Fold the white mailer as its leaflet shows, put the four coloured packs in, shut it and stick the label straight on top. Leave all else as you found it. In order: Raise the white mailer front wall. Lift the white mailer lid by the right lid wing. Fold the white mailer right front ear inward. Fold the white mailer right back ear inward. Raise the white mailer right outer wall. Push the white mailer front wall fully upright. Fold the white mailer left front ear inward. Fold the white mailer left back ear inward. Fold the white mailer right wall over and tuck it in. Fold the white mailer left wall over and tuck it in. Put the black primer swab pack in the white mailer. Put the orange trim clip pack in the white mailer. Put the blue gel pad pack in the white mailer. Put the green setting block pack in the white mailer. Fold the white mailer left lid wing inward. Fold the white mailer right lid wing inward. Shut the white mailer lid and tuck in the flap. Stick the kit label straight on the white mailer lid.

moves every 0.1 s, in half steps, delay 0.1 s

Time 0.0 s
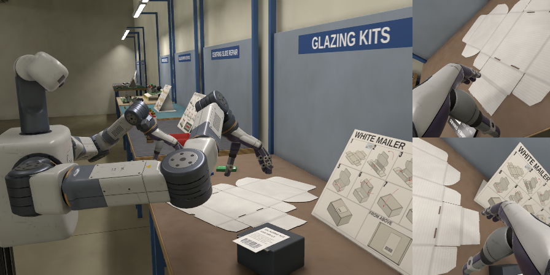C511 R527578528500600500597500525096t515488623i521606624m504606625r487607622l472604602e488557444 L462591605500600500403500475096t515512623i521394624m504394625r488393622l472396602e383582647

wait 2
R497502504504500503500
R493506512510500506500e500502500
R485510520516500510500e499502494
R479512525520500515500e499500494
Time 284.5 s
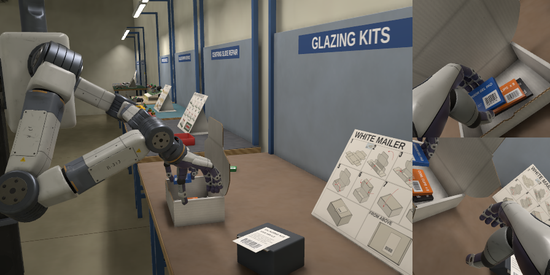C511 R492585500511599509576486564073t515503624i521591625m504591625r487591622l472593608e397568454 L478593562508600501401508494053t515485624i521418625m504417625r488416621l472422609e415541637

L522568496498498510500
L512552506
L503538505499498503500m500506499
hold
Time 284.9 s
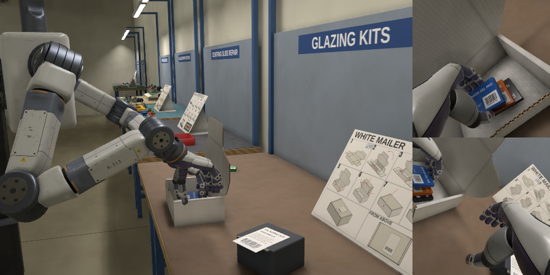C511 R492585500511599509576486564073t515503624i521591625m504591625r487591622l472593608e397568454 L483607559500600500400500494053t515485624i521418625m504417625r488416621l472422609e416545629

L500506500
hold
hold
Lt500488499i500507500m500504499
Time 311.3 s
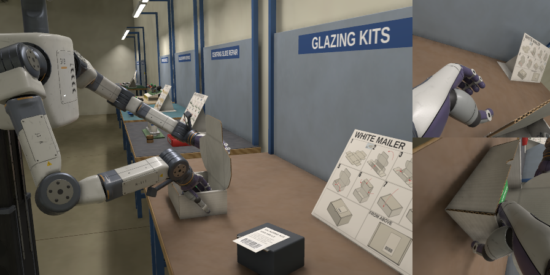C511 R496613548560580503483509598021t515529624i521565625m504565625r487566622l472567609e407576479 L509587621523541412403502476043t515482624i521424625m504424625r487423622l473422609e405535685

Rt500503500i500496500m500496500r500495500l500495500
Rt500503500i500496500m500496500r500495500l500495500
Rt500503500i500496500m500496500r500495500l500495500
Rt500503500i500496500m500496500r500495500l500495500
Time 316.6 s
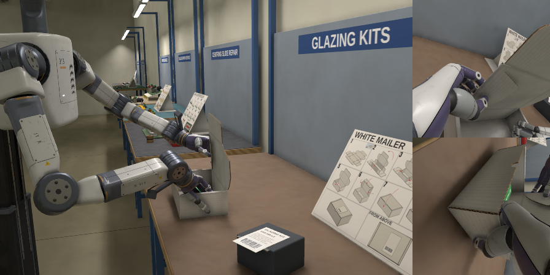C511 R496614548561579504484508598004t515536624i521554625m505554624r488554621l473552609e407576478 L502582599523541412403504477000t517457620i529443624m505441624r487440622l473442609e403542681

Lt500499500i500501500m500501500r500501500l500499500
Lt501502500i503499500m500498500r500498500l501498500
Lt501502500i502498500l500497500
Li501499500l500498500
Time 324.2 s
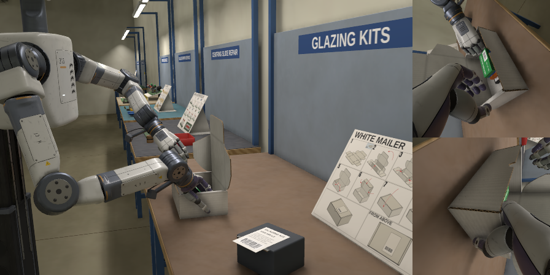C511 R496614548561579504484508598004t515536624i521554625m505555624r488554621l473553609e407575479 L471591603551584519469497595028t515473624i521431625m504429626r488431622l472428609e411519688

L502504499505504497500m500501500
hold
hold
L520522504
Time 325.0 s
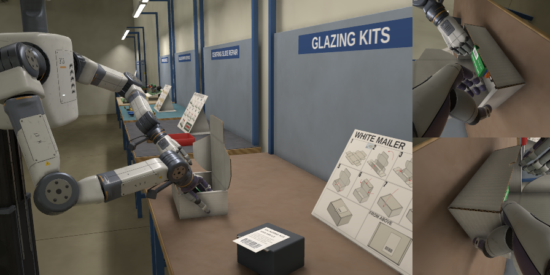C511 R496614548561579504484508598004t515536624i521554625m505555624r488554621l473553609e407575479 L475598603556580522474492596029t515475624i521432625m504431625r488431622l472428609e415522685

L529544506
L525540506
L523540507m500501500r500501500l500501500
L521540503t500496499i500502499m500502499
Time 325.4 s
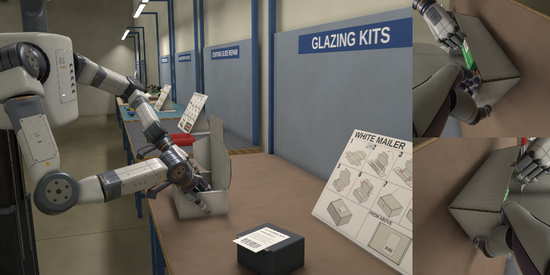C511 R496614548561579504484508598004t515536624i521554625m505555624r488554621l473553609e407575479 L482608604556580521475492596029t515475624i521432625m504431625r488431622l472428609e418527682

L520534504t500501500i500499500m500501500
L512524503t500497500i500502500m500501500
Lt501494499i500503500m500502500
Lt501488498i500506499m500503499
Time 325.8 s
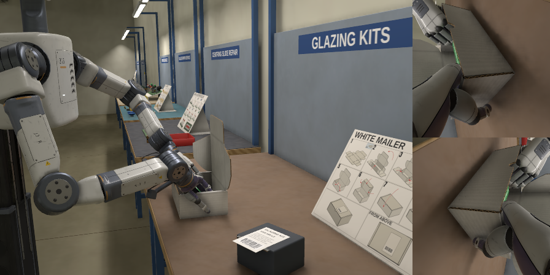C511 R496614548561579504484508598004t515536624i521554625m505555624r488554621l473553609e407575479 L485614605556580521475492596027t515474624i521432625m504432625r488432622l472429609e419530679

Lt500498501i500504500m500505500r500505500l500505500
Lt499501502i500503501
Lt499501502i500502501m500504501r500505500l500505500
Lt500497500i500504500m500505500r500505500l500506500
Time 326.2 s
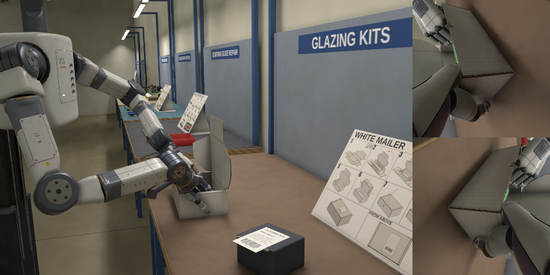C511 R496614548561579504484508598004t515536624i521554625m505555624r488554621l473553609e407575479 L485614605556580521475492596016t515468624i521437625m504437625r488435622l472433609e419530679

Lt500494500i500506500m500505500r500505500l500506500
Lt500494500m500505500r500505500l500506500
Lt499500500i500502500m500501500r500506500l501507500
Lt501491496i500505497m500503498r500506500
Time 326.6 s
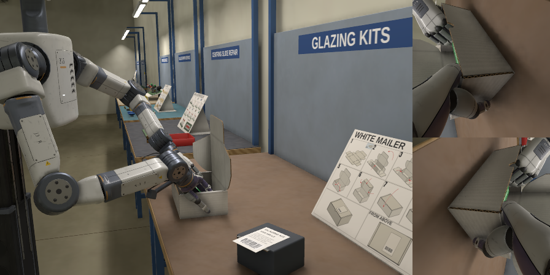C511 R496614548561579504484508598004t515536624i521554625m505555624r488554621l473553609e407575479 L485614605556580521475492596008t515465625i521442626m504442626r488441622l472440609e419530679

Lt502480492i499510496m500505497r500503499
Lt503473487i499513494m501507496r500505498
Lt503474488r500506498l500502499
L504508500i499513495m501507497r501505498
L504516500m500507497
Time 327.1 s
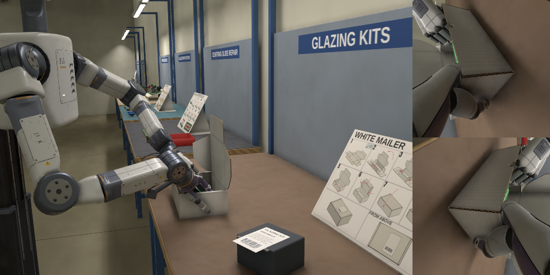C511 R496614548561579504484508598004t515536624i521554625m505555624r488554621l473553609e407575479 L485615605556580521475492597004t515462624i521444625m504443625r487443622l473444609e419530679

L503516501r501505498
Lt504474489m500506498r500504498
hold
hold
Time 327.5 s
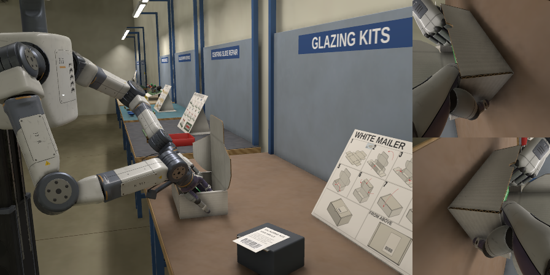C511 R496614548561579504484508598004t514536624i521554625m505555624r488554621l473553609e407575479 L485615605557580521475492597004t514463624i520445625m504444625r487444621l472445609e419531679

R501510502t505535483i498483493m500493497r500496498
R503500501t504528488i499487495m500494498r500497499
R503500501t501510497i500495498m500498499r500499500
Rt500498500i503500499m500501499r500501500l500501500
Rt500496500i501503499m500503499r500503500l500502500
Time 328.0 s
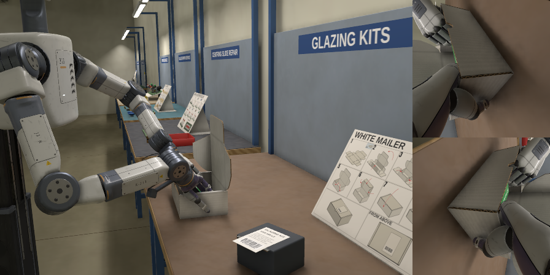C511 R496614548560580503483508598004t515536624i520555625m504555625r487555622l473553609e407575478 L485615605556580521475492597004t514463624i520445624m504444625r487444621l472445609e419531679

Rt500495500i501505500m500505500r500505500l500503500
R503500501t500489500i501513501m500512501r501509500l499513500
Rt500492500i500512501r500509500
Rt500495500i500507500m500507501r500509500l498513500
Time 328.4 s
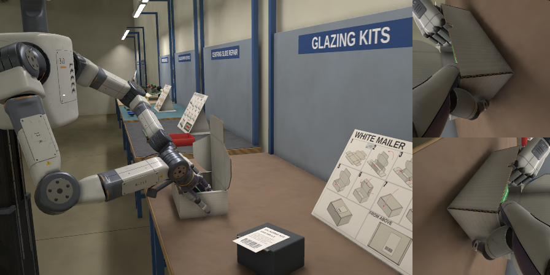C511 R496614548560580504483508598017t515529624i521561625m504561624r488560622l473558609e407575478 L485615605556580521475492597004t514463624i520445625m504444625r487444621l472445609e419531679

Rl500508500
hold
R502498499m500501500
R492474497500502500500r500501500
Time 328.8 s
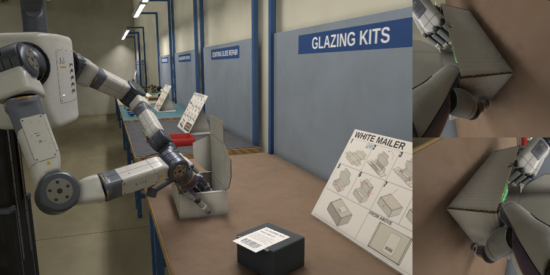C511 R496613548560580504483508598029t515524624i521568625m504568625r488569622l472571609e407575478 L485615605556580521475492597004t514463624i520445625m504444625r487444621l472445609e419531679

R482444495500506500500t500498500i500503500m500503500r500503500l500503500
R474418492501508502500e488502488
R473410489503510505500e493500490
R483426484508514512500e499498494
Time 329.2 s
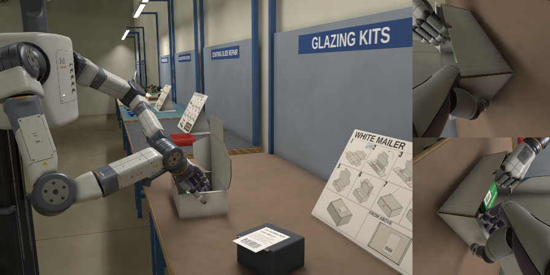C511 R492602547560580502486508599033t515523624i521570625m504571625r488571622l472574609e405575476 L485615605556580521475492597004t514463624i520445624m504444625r487444621l472445609e419531679

R500454480514518520500
R511478481519520526500
R517488481522520527500
R518494483521518526500
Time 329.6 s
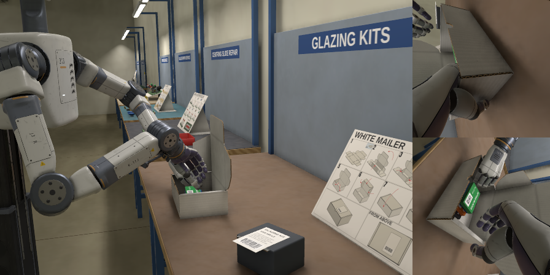C511 R490591543549587503498497600034t515522624i521571625m504571625r487572622l472574609e406575476 L485615605556580521475492597004t514463624i520445625m504444625r487444621l472445609e419531679

R518496483519518526500
R516496483519518526500
R516496482521520526500
R516496483521518526500
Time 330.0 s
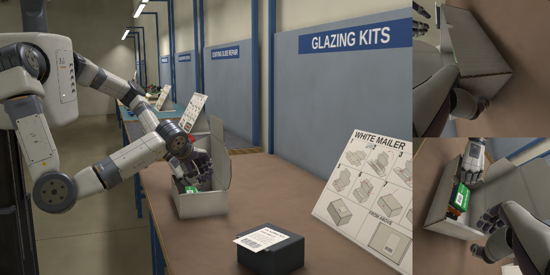C511 R492590540533594511514483598034t515522624i521571625m504571625r487572622l472574609e408575477 L485615605556580521475492597004t514463624i520445624m504444625r487444621l472445609e419531679

R516498483519518526500
R516496483519518526500
R516496482521518526500t500498500i500502500m500502500r500502500l500502500
R516498482521520526500
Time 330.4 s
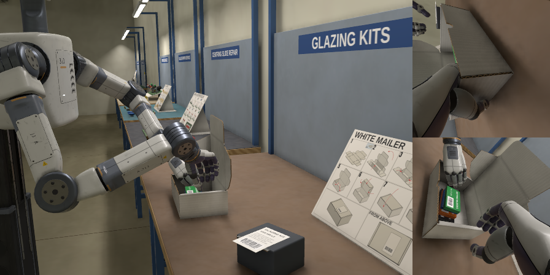C511 R494588536517596522531473591034t515522624i521571625m504571625r487572622l472574609e409574478 L485615605556580521475492597004t514463624i520445625m504444625r487444621l472445609e419531679

R514498482519520526500e502504513
R515498484518518525500
R515498484518518525500
R516500482519518526500
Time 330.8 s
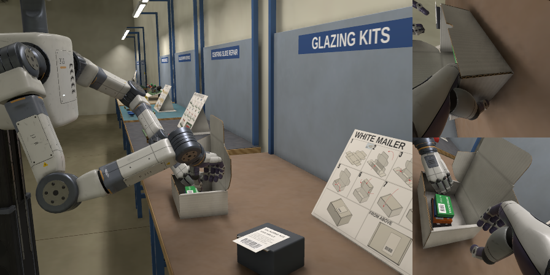C511 R496587533504593535548467581038t514521624i521573625m504573625r487574622l472576609e410575480 L485615605556580521475492597004t514463624i520445625m504444625r487444621l472445609e419531679

R514500482521518526500
R515500484521518526500
R515500484519520526500
R514500482519520526500
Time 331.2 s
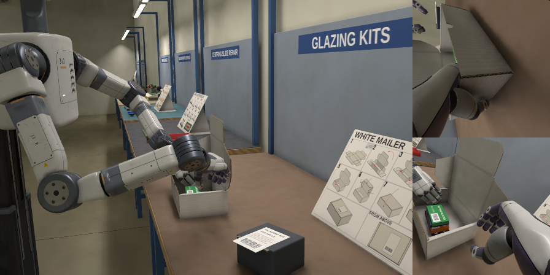C511 R498586530492587549565467568038t514521624i521573625m504573625r487574622l472576609e410575481 L485615605556580521475492597004t514463624i520445625m504444625r487444621l472445609e419531679

R512500483521518526500
R514500482521518526500
R514500482518518525500 Lt506474489i500511496m500505498l501501500
R514500482518518525500
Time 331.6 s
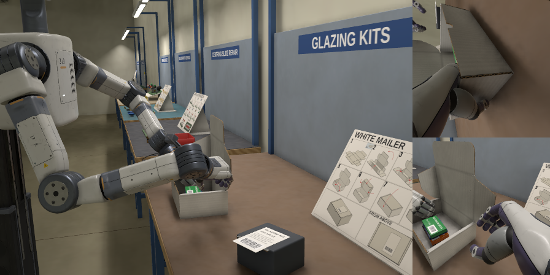C511 R500585527485576564579471554038t514521624i521573625m504573625r487574622l472576609e411575482 L485615605556580521475492597004t514463624i520445625m504444625r487444621l472445609e419531679

R514500482521518526500
R514500482521520526500
R514500482519520526500t501497500i500502500m500502500r500502500l500502500
R514500482519518526500e497500495
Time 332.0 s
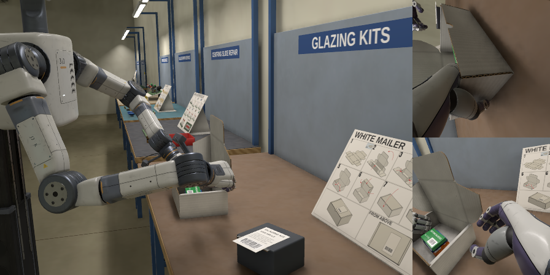C511 R502584523482562576590480538038t514521624i521573625m504573625r487574622l472576609e410575483 L485615605557580521475492597004t515463624i520445625m504444625r487444621l472445609e419531679

R519500484519518526500m500502500r500502500e499496485
R537504489518518525500e514492493
R556506498517516523500
R583510516512510516500
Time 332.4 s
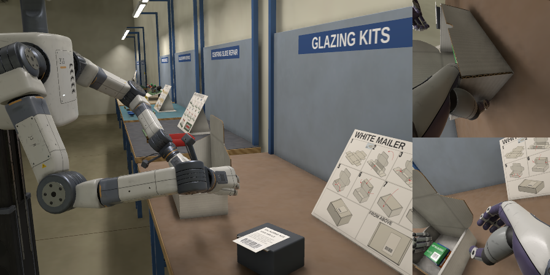C511 R506583520482547587597493523042t515518624i521575625m504575625r487576622l472578609e411575481 L485615605557580521475492597004t515463624i520445625m504444625r487444621l472445609e419531679

R598514533505506506500e585456511
R600514548e589448515
R586516550
R551510562
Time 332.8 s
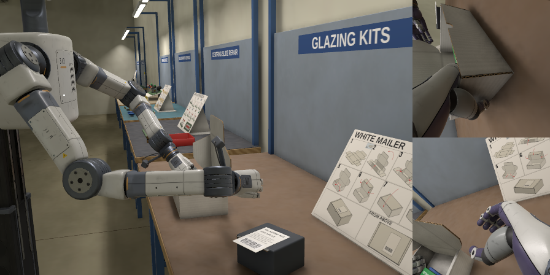C511 R524585526483540590598499519043t515518624i521575625m504575625r487576622l472578609e428566485 L485615605556580521475492597004t515463624i520445625m504444625r487444621l472445609e419531679

R515506570
R493504570
R490502562
R496502537
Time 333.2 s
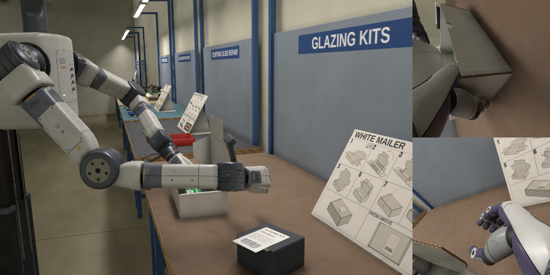C511 R529586540484540590598499518043t515518624i521575625m504575625r487576622l472578609e433564492 L485615605557580521475492597004t515463624i520445625m504444625r487444621l472445609e419531679

hold
R503504501
hold
hold
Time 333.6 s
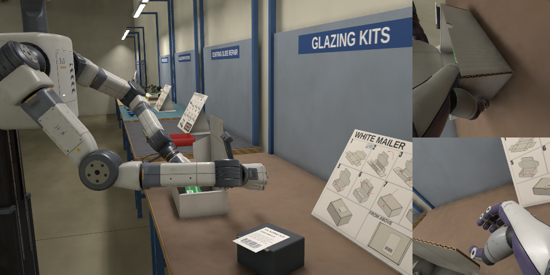C511 R528586544484541590598498518043t515518624i521575625m504575625r487576622l472578609e431565494 L485615605557580521475492597004t515463624i520445625m504444625r487444621l472445609e419531679

Lt505474489m500504499r501505498l500502499
R504504500
R507506501
hold
hold
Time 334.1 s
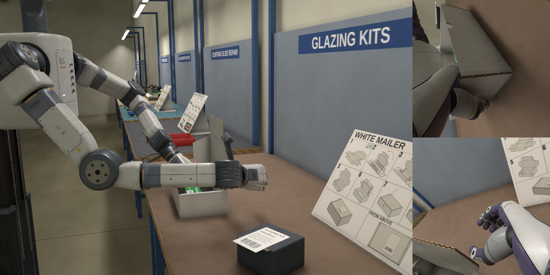C511 R529587545484541590598499518043t515518624i521575625m504575625r487576622l472578609e432565494 L485615605556580521475492597004t515463624i520445625m504444625r487444621l472445609e419531679

hold
R488502488
R474502477e469520472
R463504478e461522459
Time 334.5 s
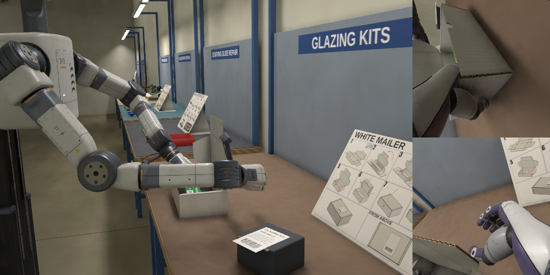C511 R527587543484541590598499518043t515518624i521575625m504575625r487576622l472578609e431566494 L485615605556580521475492597004t515463624i520445625m504444625r487444621l472445609e419531679

R461502488e460520457
R459502497e460520462
R458500509t500499501e459520475
R463496520
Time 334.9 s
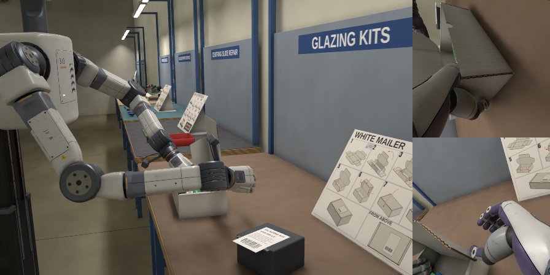C511 R518587541484541590598498518041t515520624i521575625m504575625r487576622l472578609e422570485 L485615604557580521476492597004t515463624i520445625m504444625r487444621l472445609e419531679

R464494528t501497501
R471492536t501495501
R478492537
R489494527t503493501 Lm500504498l502502500
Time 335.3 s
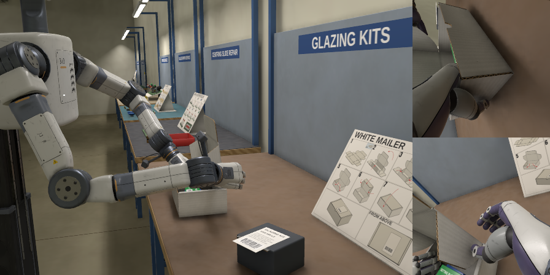C511 R511585546484541590598498518039t513522624i521575625m504575625r487576622l472578609e415574484 L485615604557580520476493597004t515463624i520445625m504444625r487444621l472445609e419531679

Rt503494500
Rt504495500
hold
R502502504
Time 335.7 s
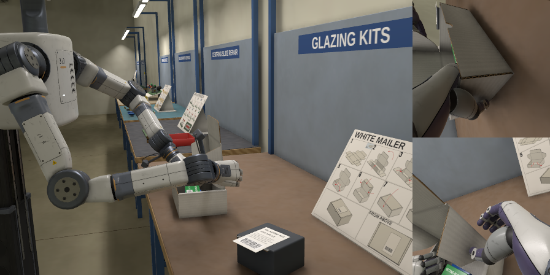C511 R510584548484541590598498518044t514516625i521575625m504575625r487576622l472578609e414574485 L485615604557580520476493597004t515463624i520445625m503444625r487444621l472445609e419531679

R497502512
R491500524501502497500t501500500i500501500r500498500l500498500e489504496
R492500530t501509499i499497500m500498500e492504493
R496502529t501519497i499492499m500495499r500495500l500495500e497502495
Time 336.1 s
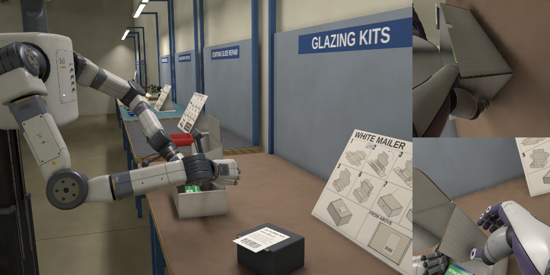C511 R508584551485540590598497518045t515516625i521575625m504575625r487575622l472577609e413575485 L485615604557580520476492597004t515463624i520445625m503444625r487444621l472445609e419531679

R501502530t502530492i499486497m500492498e504498500
R506502531t504536487i500480495m500489497r500495500l500495500e507496501
R507502530500500500500t503526489m500491497r500495499e508496507
R507502528t502518493i500481495m500488497r500495499l500494500e510498511
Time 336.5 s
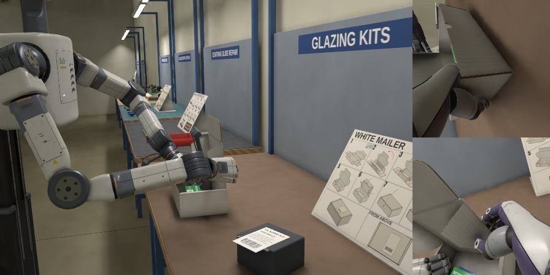C511 R508584557486540590598497517007t516543618i521565623m504567623r487570622l472572609e413574484 L485615604557580521475492597004t515463624i520445625m503444625r487444621l472446609e419531679

R507502525i499483495m501489498r500495499l500493500e510496506
R508504521t501511496m501490498l500493500e512496501 Ll500501499
R507506519t501514494i499483494m501489497r500497500l500495500e509496505
R506508522i500483494r500497500l500496500e506498508
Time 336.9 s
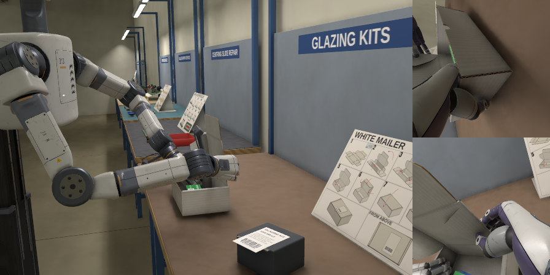C511 R510583560486540591599496517001t516545618i520560623m505562623r487565621l472564609e416573485 L485615605557580521475492597004t515464624i520445625m503444624r488445621l473447609e418531680

Rt502516494i500483494m500489497 Lt503473488i500512494m501506497r500502499
Rt502517493i499482493m500489496r501496499l500497500
hold
Rt501518491i499481492m500488495l500498500
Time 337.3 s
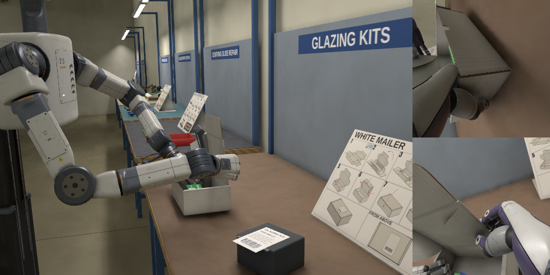C511 R511582560487540591599496516000t516545619i520559624m504561624r488563621l473560609e417573486 L485615605556580521475492596004t515464624i521445624m504445624r487446621l473447608e418531680

hold
hold
Rt501509497i499490497m500494498r500498500
Rt499500500i499500500m501500500r499500500
Rt500498500i499502500m500502500r500502500l500502500
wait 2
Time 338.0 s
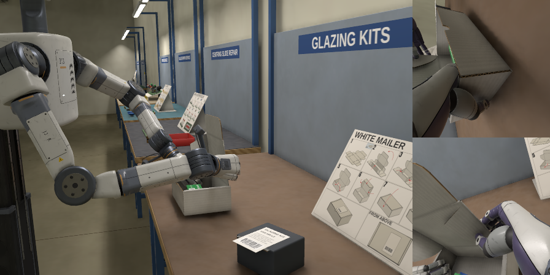C511 R511583560487540590599496516004t515543620i520561624m504562625r487564621l472560609e417573486 L485615605556580521474492596004t515464624i521445624m504445624r487446621l473447608e418531680

hold
R501506506501496502500t501497500i500503499m500503499r500504500l500505500
R505506496500490504500m501504499l501506500
R508504485500490504500t500487502i500509500m501509500r500508500l499514500
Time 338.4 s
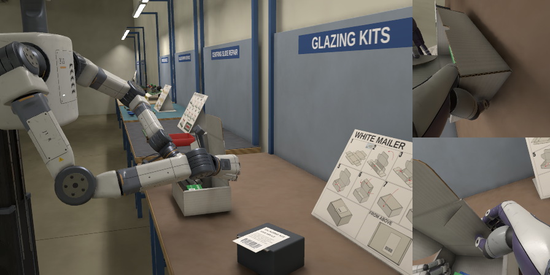C511 R511583561486541590598496517008t515541620i520563624m504564624r488566621l472562609e417573486 L485615605556580522474492596004t515464624i521445624m504445624r487446621l473447608e418531680

R508502474502494504500t500482504i501510501m500508501r500504500l502511500
R507500463t500476504i501513501m500508501r500506500l501511500
R511502457500498500500t501479502i501505501m499503501l501505500
R516504455t500491501
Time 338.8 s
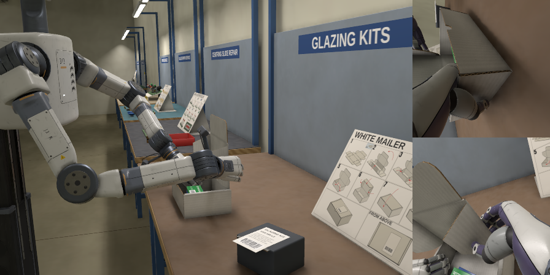C511 R511583556481540589598498522037t515523624i520575625m504574625r488573621l473576609e419571483 L485615605556580522474492596004t514464624i521445624m504445624r487445621l472447608e419531679

R522506454t500501500i500498500
R522506463t500506500 Lt505473488i499511496m501505498r501503499
R513504481t500505500i500499500m500501500
hold
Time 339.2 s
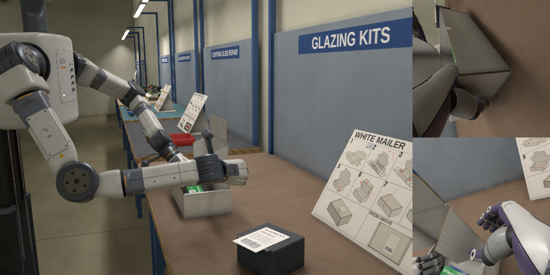C511 R515584547480541589597498523045t515515624i521576625m504575625r488576621l473578609e421569480 L485615605556580522474492596004t515464624i520445624m504445624r487445621l472447608e419531679

hold
hold
R489472490
R474440482
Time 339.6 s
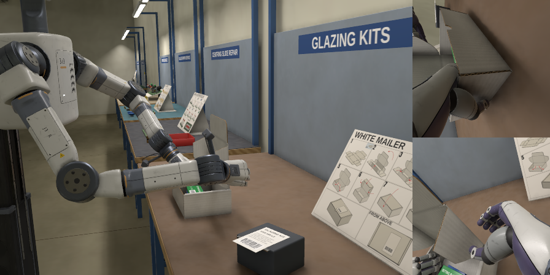C511 R514583546480541589597498523043t516518624i521575625m504576625r488576621l473578609e421569480 L485615605556580522475492596004t515463624i520445624m504445624r488445621l472447608e419531679

R464416480494502496500
R460408486486502493500
R467412500478502486500
R478426515472504482500
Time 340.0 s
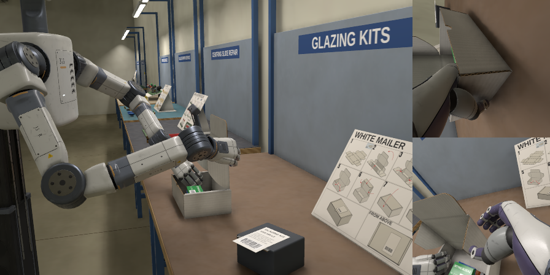C511 R506565543483548586598495521043t516518624i521575625m504576625r488576621l473578609e417568470 L485615605556580522475492596004t515463624i520445624m504445624r488445621l472447608e419531679

R485438525469504481500
R489444527469504481500
R491448528468504480500
R491450528468504480500r500498500l500498500
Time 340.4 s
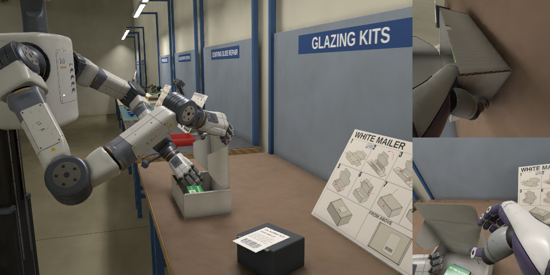C511 R503552547495568573597486520043t516518624i521575625m504576625r488576621l473578609e420564466 L485615605556580522475492596004t515463624i520445624m504445624r488445621l472447608e419531679

R491452533467504482500t500507499i500497500m500498500
R495456536466504485500t500502500i500498500m500497500
R500460542466504485500t500509498i500495499m500497499
R503466549465504486500t499498500i500500501m500499500
